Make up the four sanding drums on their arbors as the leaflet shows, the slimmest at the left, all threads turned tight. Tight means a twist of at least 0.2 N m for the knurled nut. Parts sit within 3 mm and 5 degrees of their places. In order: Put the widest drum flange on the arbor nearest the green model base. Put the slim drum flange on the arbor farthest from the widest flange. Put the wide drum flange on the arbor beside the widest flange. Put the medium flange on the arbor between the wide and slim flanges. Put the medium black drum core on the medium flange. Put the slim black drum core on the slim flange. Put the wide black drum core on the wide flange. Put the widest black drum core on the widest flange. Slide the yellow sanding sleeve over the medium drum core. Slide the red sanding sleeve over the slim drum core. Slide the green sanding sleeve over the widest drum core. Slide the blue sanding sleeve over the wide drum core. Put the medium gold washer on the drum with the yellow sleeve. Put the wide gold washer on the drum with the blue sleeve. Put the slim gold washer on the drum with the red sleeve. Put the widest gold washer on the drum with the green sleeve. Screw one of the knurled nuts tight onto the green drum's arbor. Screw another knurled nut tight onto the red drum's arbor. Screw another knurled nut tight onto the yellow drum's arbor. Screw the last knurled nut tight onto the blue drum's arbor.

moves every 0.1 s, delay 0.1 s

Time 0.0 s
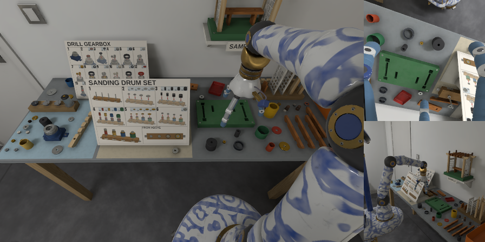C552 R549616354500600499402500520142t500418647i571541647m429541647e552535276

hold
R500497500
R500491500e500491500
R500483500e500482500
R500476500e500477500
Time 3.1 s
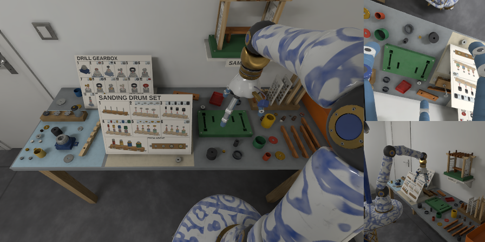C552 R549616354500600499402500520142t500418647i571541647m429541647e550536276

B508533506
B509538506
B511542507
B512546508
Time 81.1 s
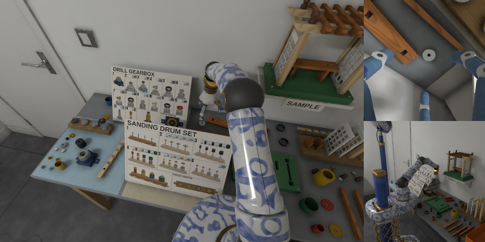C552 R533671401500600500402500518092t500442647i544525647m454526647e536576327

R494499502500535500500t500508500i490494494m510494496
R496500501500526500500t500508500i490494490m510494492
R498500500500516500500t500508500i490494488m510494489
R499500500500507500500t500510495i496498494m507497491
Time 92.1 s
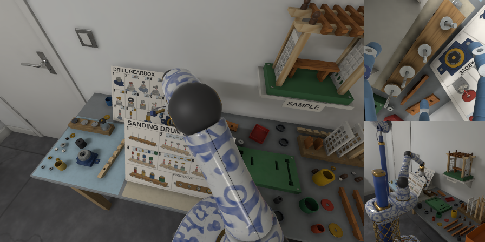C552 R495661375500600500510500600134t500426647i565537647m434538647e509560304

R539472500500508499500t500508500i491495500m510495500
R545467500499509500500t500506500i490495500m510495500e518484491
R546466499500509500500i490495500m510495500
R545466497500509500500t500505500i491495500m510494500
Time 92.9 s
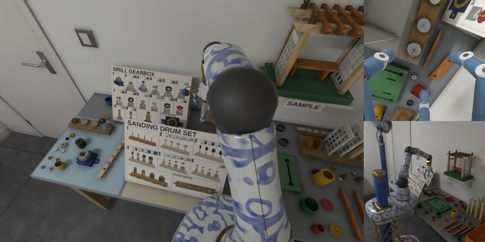C552 R531633372500600501535499594086t500444647i542524647m459524647e526545294

R537463479499509499500t500508500i490494500m510494500
R535467474499509499500t500508500i489494500m511494500
R535474470499509500500t500510500i489494500m510494500
R538485468499509500500t500512500i495497500m505497500
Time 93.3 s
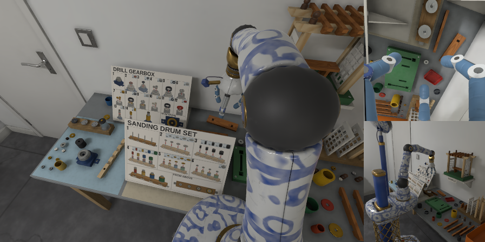C552 R546620362499600501547499588060t500454647i530517647m471517647e534538283

R542496468499510499500t500512500i496498500m504498500
R545505469499509499500t500512500
R546511470499509499500t500506498i491495497m509495497
R547514471499509500500t500503500i499499500m501500500
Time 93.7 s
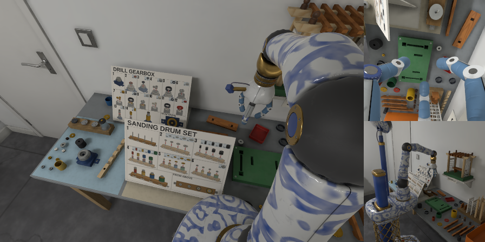C552 R565621348500600501558500581043t500468647i525514647m476514646e542535274

R547515471500509500500t500502500
R547515471500509499500
R548515471499510499500i502501500m498501500
R546515472499510499500e503501506
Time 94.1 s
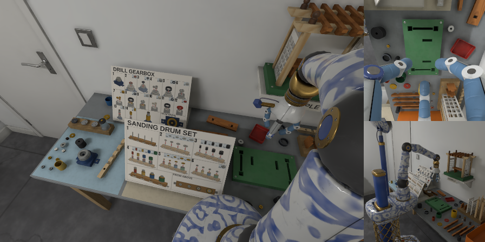C552 R585627336500600501569500572043t500470647i525514647m475515647e547534271

R546515472500509499500
R547515471500509499500
R548515471499509499500
R547515472499509500500
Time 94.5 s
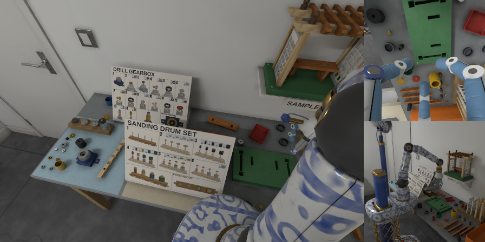C552 R605634324500600500578500562043t500470647i526515646m475515646e549536277

R546515472500509499500
R547515471500509499500
R547514470500509499500
R547515472500509499500
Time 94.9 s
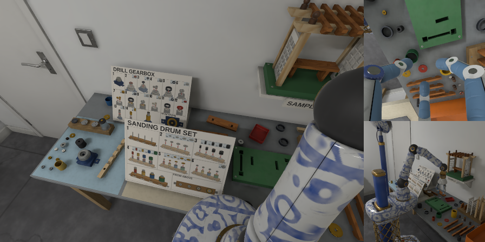C552 R624640312499600501586500551043t500470647i526515646m475515646e557540287

R547515471500510499500e531518523
R546515471499509499500
R547515471500509499500
R547515472500509499500
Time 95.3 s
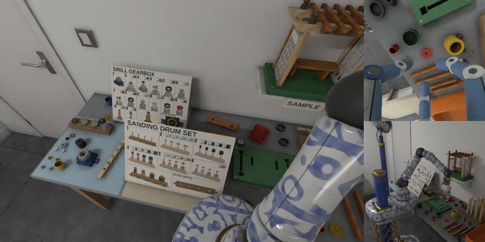C552 R644646300499600500592500539043t500470647i526515646m475515646e572548295

R547515472500510499500
R546515472500509499500
R547515471500509499500
R547515471500509499500
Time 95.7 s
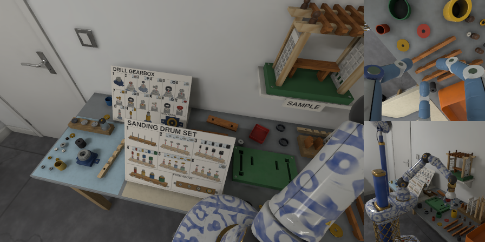C552 R664653288499600500597501526043t500470647i526515646m475515646e590559296

R546514473500509499500e541531492
R547514473501509499500e540534488
R547515472501510499500
R547515472500510498500
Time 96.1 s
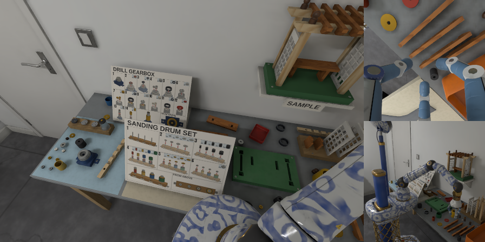C552 R684659276499600500599501513043t500470647i526515646m475515646e608573290

R547514473500509498500
R541513477500508499500
R532510482500506499500
R520506489500504498500
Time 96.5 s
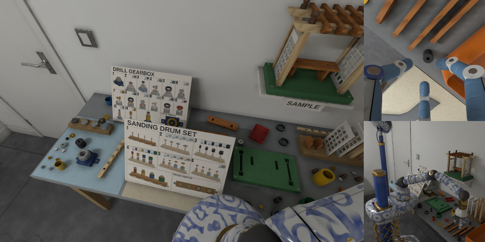C552 R701665266499600500600501501043t500470647i526515646m475515646e622590278

hold
R502500501
hold
hold
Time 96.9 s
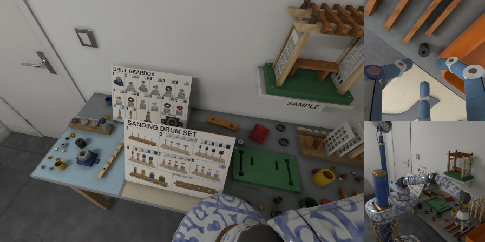C552 R703665265500600500600500499043t500470647i526515646m475515646e623592276

hold
R499511500
R499525499501500501500
R500537499
R500543499
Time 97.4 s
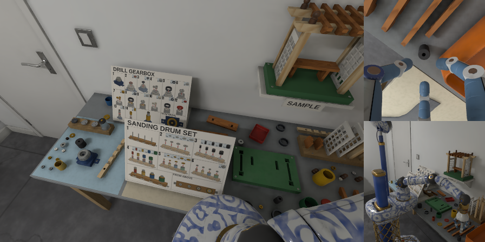C552 R703672265499600501600501499043t500470647i526515646m475515646e625596276

R499539500
R500530500
R500521500
R500514500
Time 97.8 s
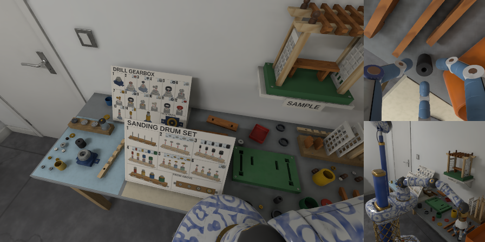C552 R703687265499600501600501499043t500470647i526515646m475515646e626602276

hold
R500501500
hold
hold
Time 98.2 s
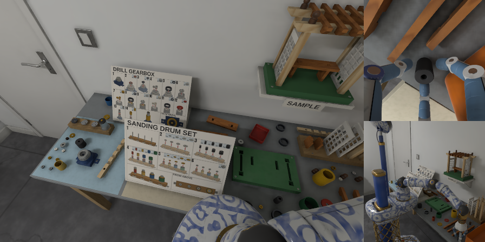C552 R703690265499600501600501499043t500470647i526515646m475515646e626603276

Rt500505500i496498500m504497500
hold
Rt500505500i496498500
Rt500505500i496498500m504498500
Rt500505500i496498500m504498500
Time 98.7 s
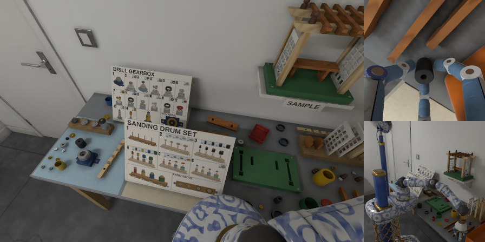C552 R703690265500600501600500499033t500476647i521512646m479512646e626603276

Rt500505500i496498500m504498500
Rt500505500i496498500m504498500
Rt500501500i499499500m501499500
Rt500507497i492495496m508495496
Rt500513493i484491491m516490491
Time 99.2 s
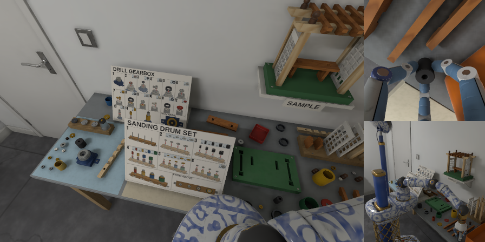C552 R703690265500600501600500499027t500480647i519511647m481511647e626603276

Rt500517491i480488488m521488488
hold
R500496500t500515493
R500489500t500514493
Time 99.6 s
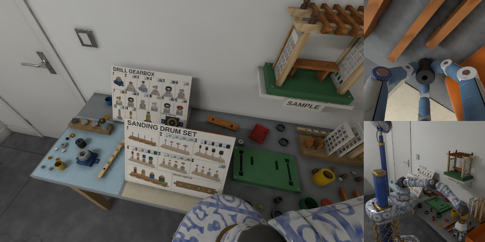C552 R703690265499600501600501499024t500482646i518511646m482511646e626603276

R500478500e496490504
R500467500
R500461500
R500459499
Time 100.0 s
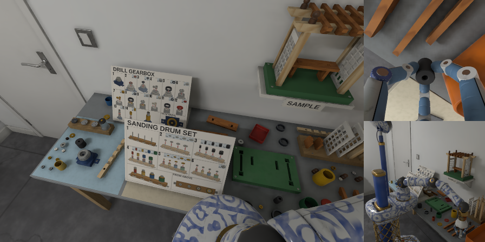C552 R703679265500600501600500499024t500482646i518510646m482511646e625597276

R500463500
R500471500
R500482500
R499492500
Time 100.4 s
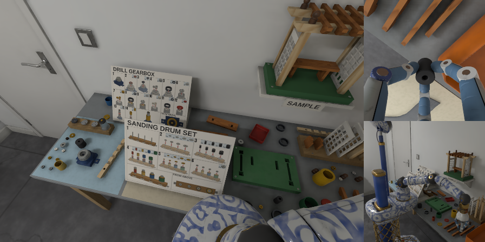C552 R703665265500600501600500499024t500482646i518510646m482511646e623591275

hold
R500500500
hold
hold
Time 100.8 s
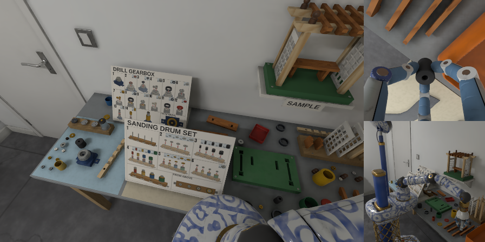C552 R703664265500600501600500499024t500482646i518510646m482511646e623591275

B500501500
B498506500
B496513500
B494521500
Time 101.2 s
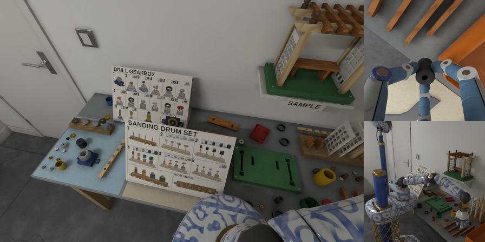C552 R703664265499600501600501499024t500482646i518510646m482511646e623591275

B492527500
B489533500
Ri480490489 B487539500
B487543501
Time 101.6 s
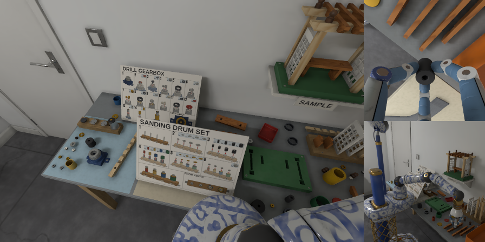C552 R703664265499600501600501499024t500482646i518511646m482511646e623591275

B486547501
B485550500
B483553500
B483552500
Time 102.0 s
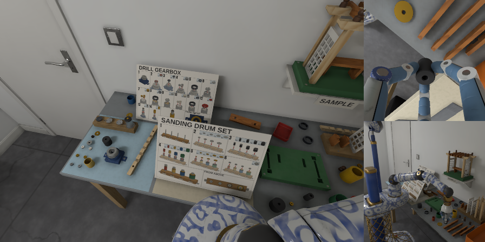C552 R703664265500600501600500499024t500482646i517511646m482510646e624591275

B484552500
B485551500
B485549501
B486545501
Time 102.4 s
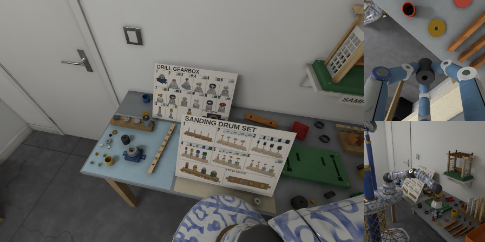C552 R703664265500600501600500499024t500482646i517511646m482510646e624591275

B487541500
B489535500
B491530500
B493524500
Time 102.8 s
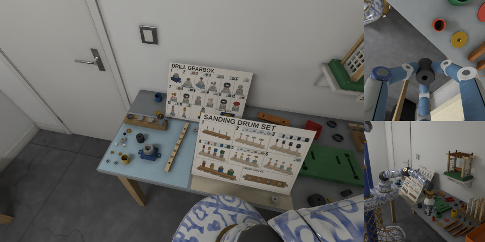C552 R703664265500600501600500499024t500482646i517511646m482510646e624591275

B495517500
Ri481489489m521489488 B497509500
hold
hold
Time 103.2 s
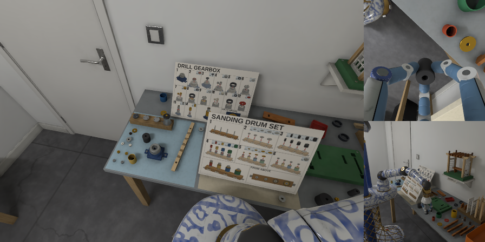C552 R703664265500600501600500499024t500482646i518511646m482511646e623591275

hold
hold
Re500495494
Re500491489
R500499499e500491487
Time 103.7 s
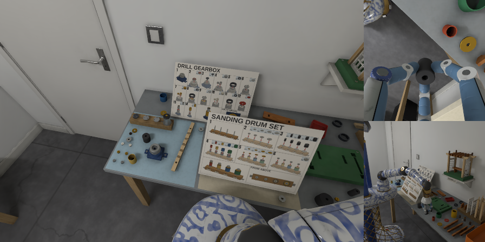C552 R703665265499600501600501500024t500482646i518511646m482511646e623590273

Re500493488
hold
hold
hold
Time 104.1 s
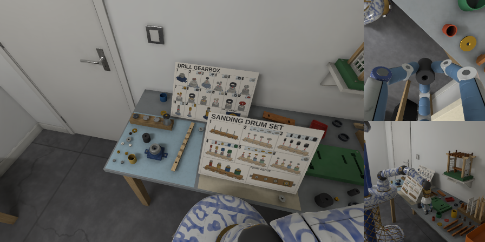C552 R703664265499600501600501500024t500482646i518511646m482511646e623588270

R494495510500498500500
R487490520499496499500
R479484532499494499500
R474480539500492500500
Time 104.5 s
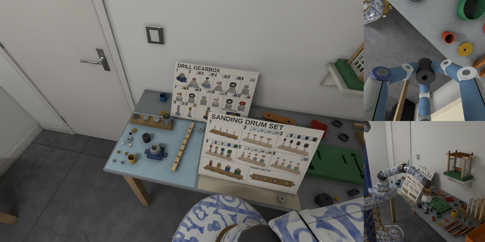C552 R698661272501600500600499505024t500482646i518511646m482511646e619580276

R471478543500491501500
R471478543500491501500
R471478544500491501500
R471479543500491500500
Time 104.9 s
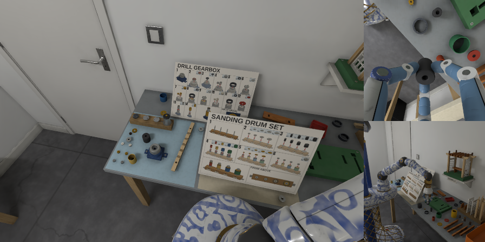C552 R686652290500600500598499518024t500482646i518511646m482511646e607568285

R471479543500491500500
R471478543500491501500
R472479543500491501500
R471479543500491501500
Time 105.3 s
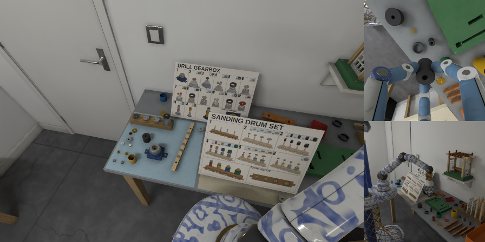C552 R674643308501600500595499531024t500482646i518511646m482511646e596560291

R471479543500491501500
R471478543500491501500
R472479543500491500500
R471479544500491500500
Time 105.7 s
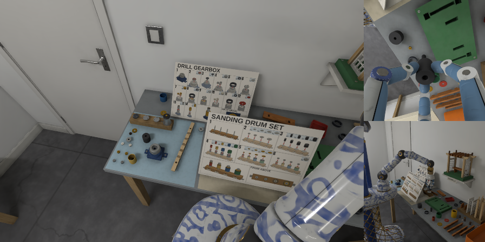C552 R661634326501600500590499543024t500482646i518511646m482511646e587556295

R471479543500491501500
R471479543500491501500
R471480543500491500500
R470482543500492500500
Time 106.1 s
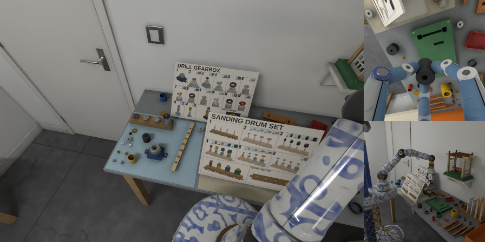C552 R649625344501600500584500555024t500482646i518511646m482511646e581555299

R469487540500492501500
R468494536500492501500
R463504531501492500500
R458512527501491500500
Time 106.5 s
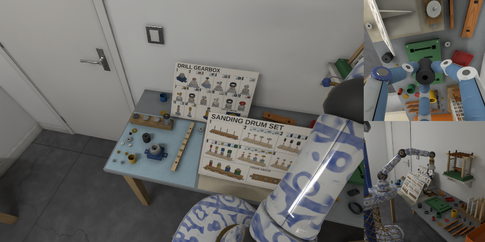C552 R635623360500600500577500564024t500482646i518511646m482511646e576556304

R454517523500491500500
R453520522500491500500
R453521521500491501500
R453521520500491501500
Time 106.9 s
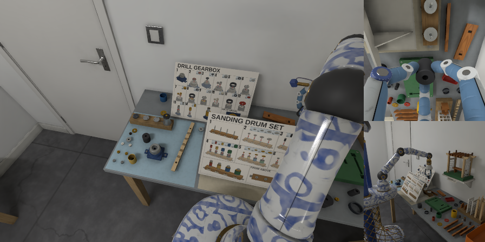C552 R615631369500600500567500574024t500482646i518511646m482511646e567553306

R454522520500491500500
R452522519501491500500
R452523518501491501500
R452523516500491501500
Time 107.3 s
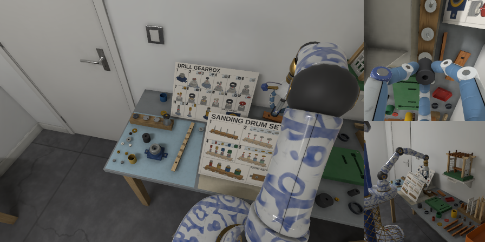C552 R595641377500600500557500582024t500482646i518511646m482511646e559553308

R453523515500491500500
R455522514500492500500t500513494i480490490m521489488
R464518511500493500500
R474513508500495500500
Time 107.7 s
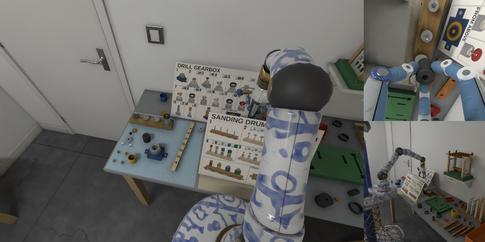C552 R577650382501600500547500588024t500482646i518511646m482511646e553556312

R486506504
R495501501501499501500
hold
hold
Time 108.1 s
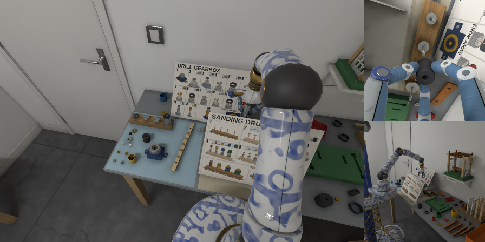C552 R573652383500600500545500589024t500482646i517511646m482511646e551556312

R500513498
R501525497
R501528497
R500523498
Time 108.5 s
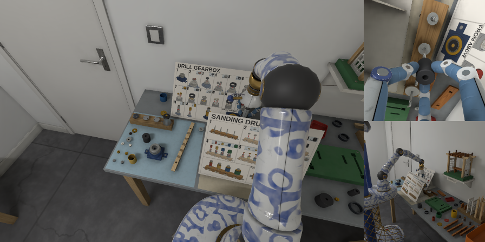C552 R573660382500600500545500589024t500482646i517511646m482511646e552558314

R500517499
R500513500
R500515500
R500520500
